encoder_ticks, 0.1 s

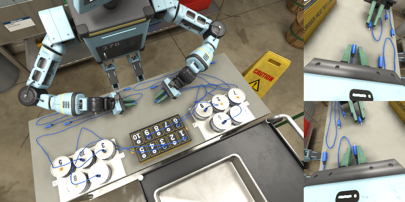R joints 75 50 -71 119 94 -43 141, 397 -49 17, 0 82 -57, 100 0 0, 17. L joints 82 56 -78 116 101 -36 138, 434 91 15, 9 -81 -57, -99 -11 0, 20. Torso joints 431. Base. Camera 825 -92 876, -41 15 -90, 37 93 -1
2897,2615,1239,3406,3114,1561,3656,17,2978,2681,1155,3372,3192,1635,3618,20,431,0,0,2048

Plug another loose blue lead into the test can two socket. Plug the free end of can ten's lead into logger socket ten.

2899,2611,1235,3400,3104,1557,3661,0,2980,2678,1153,3367,3189,1633,3620,0,430,0,0,2048
